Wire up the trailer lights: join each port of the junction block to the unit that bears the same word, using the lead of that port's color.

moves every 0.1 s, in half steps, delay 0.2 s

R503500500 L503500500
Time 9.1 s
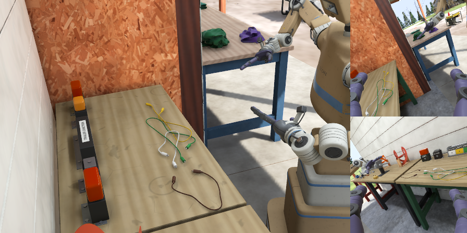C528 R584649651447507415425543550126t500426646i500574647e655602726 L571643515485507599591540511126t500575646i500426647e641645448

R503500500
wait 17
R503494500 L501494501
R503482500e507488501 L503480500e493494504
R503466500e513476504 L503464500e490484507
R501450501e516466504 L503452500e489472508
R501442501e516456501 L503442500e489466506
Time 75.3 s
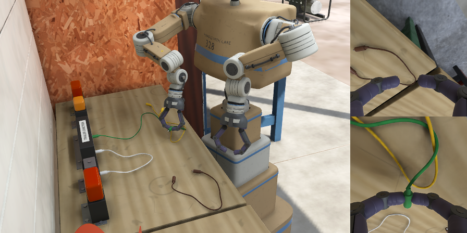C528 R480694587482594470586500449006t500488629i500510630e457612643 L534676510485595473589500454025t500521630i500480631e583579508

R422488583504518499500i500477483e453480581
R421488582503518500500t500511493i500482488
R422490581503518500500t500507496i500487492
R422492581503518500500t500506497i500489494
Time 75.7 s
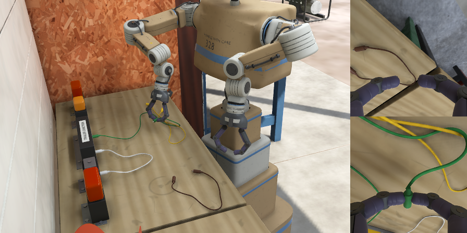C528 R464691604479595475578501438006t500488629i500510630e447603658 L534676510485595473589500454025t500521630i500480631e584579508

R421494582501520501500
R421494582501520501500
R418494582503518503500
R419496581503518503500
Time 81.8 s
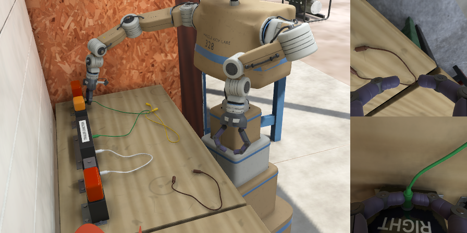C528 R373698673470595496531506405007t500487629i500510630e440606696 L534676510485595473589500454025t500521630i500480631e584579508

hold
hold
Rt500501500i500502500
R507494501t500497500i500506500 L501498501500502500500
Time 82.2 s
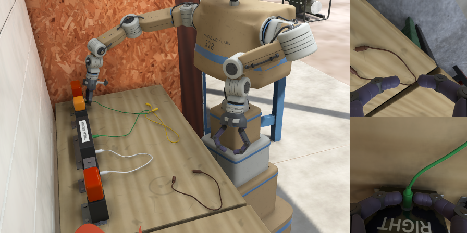C528 R373698673470595496531506405015t500483629i500514630e440607695 L534676510485595473589500454025t500521630i500480631e584579508

R516480504 L494498508500510497500e493506499
R530464507t500497501 L489498517503518494500e487516499
R551450500499506499500 L483500525503528492500
R571446486499510499500 L479500530504534490500
R582450469499512499500 L476502530504536490500
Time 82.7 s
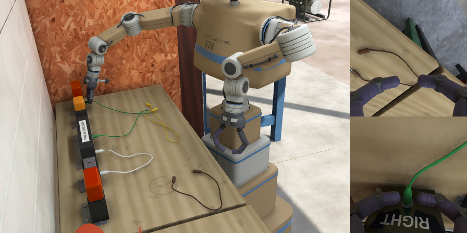C528 R375695673470595496531506405023t500480630i500520630e441604700 L533676512486596474585499448025t500521630i500480631e583581508

R589456456497512500500 L473502530506538492500
R592466448497512500500 L475502528506538492500
R592472442499512499500e493486479 L476500530504538493500
R589476439499512499500 L476502530504538493500
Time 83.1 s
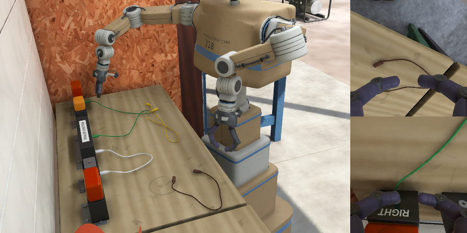C528 R390685668469595497524505403024t500480630i500520630e443598710 L527676518487597480570495428025t500521630i500480631e577581509

R590478435499512499500e486482446 L475502531504538493500
R592482433497512497500e486472432 L473502530506538494500
R588482435497514497500e489458418 L475502528506538494500
R588484435499514499500e493454405 L476502530507538496500
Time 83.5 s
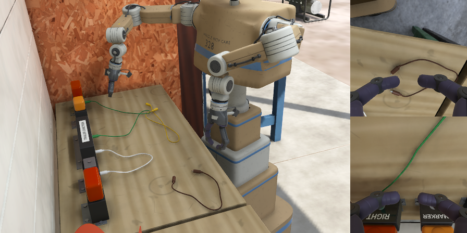C528 R408680656468595498515503401024t500480630i500520630e441595706 L522677524488598487547494412025t500521630i500480631e571581511

R588486435499512499500e501450394 L476502530506538497500
R586486433499512499500e510456388 L476502530506538497500
R585488435499512499500e518464388 L476504530506538497500
R576490441499512499500e523472401 L473502530504538499500
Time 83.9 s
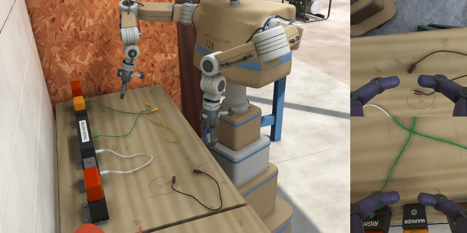C528 R426678642469595499507501400024t500480630i500520630e440586688 L516678530489599494522497402025t500521630i500480631e566581513

R569492448499510499500e525484412 L475504531506538500500
R557492458499508499500e525486429 L475504531506538500500
R541494467499506499500e523482449 L473504530506538500500
R523496483e516488470 L475504531506538500500
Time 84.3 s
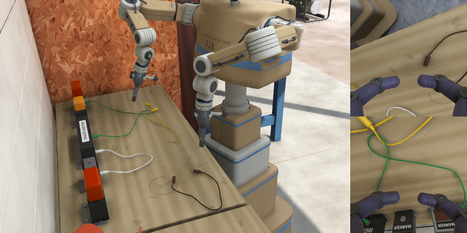C528 R441676630469595501499501400024t500480630i500520630e444579668 L510679537490600501494500400025t500521630i500480631e560582516

L475504531507538501500
L475504531507538501500
L475504531506538503500
L475504531506538503500
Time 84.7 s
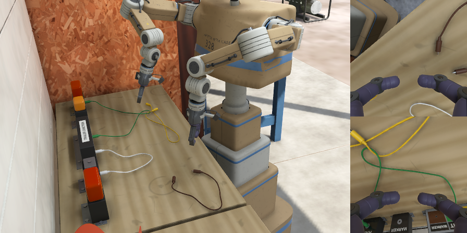C528 R447675625469595502496500400024t500480630i500520630e448577661 L505681543491599508467504406025t500521630i500480631e555583520

L476504530507538504500
L475506531507538504500e470502527
L475506531507538504500e469504528
L476506530507538507500
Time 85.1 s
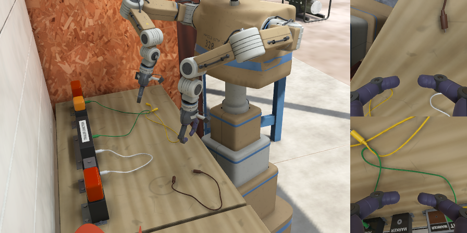C528 R446675625469595501496500400024t500480630i500520630e448577661 L499682549493599514443508418025t500521630i500480631e550584523

L476506530507538507500
L476510530507538507500
R503498500 L476508530507536507500
L477510531508536508500
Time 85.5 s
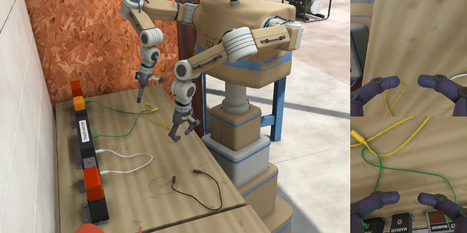C528 R446675625469595501496500400024t500480630i500520630e448577661 L494684555494598521422509438025t500521630i500480631e544585528

L479510530507536510500
L479512530507538510500
L479514530507536510500
L484516527507534510500
